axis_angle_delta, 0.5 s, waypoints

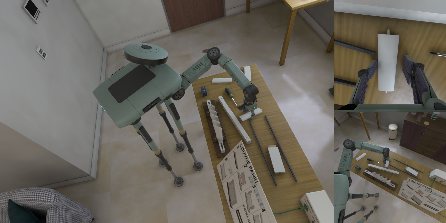R 525 -408 818, 0 0 -100, 24 97 0, 64. Base. Camera -185 -949 2170, 18 59 -79, 77 -58 -26

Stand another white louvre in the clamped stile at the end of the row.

position: -0.1 -0.5 0.0; rotation: 0.98 0.16 -0.07 0.1
